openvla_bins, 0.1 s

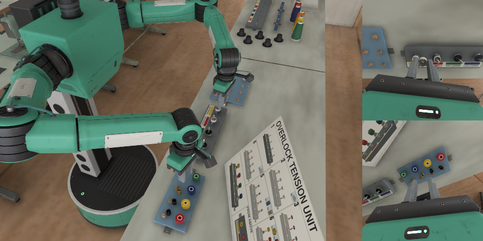R 13 163 814, 2 72 69, -58 57 -58, 27. L 174 -78 1116, 2 71 70, -51 61 -61, 22. Base. Camera 848, -2 -71 -70

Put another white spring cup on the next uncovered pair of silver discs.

128 128 128 128 128 128 62 119 140 117 128 128 128 39 128 128 128
